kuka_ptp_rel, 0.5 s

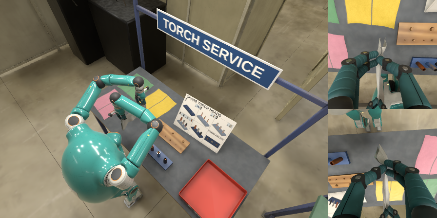R joints 110 16 -61 96 101 -99 16, 289 126 1088, 1 2 -100, 1 100 2, 0, tips 0 0 143, 12 12 146, -12 13 144. L joints 99 51 -64 91 -79 101 -28, 473 124 1088, -1 0 -100, -1 -100 0, 0, tips 0 -5 141, 12 -16 144, -12 -17 145. Torso joints 483. Base. Camera 6 -566 2166, 41 41 -82, 70 -71 0

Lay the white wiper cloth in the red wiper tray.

R: PTP_REL {A1 -1.68, A2 11.29, A3 2.02, A4 9.69, A5 4.57, A6 -1.12, A7 -0.65}
L: PTP_REL {A1 7.12, A2 -9.54, A3 -4.25, A4 -9.32, A5 2.56, A6 -0.95, A7 1.79}
L: SET_thumb({thumb_x 0.0, thumb_y -1.3, thumb_z 0.4})
SET_torso({t1 0.9})
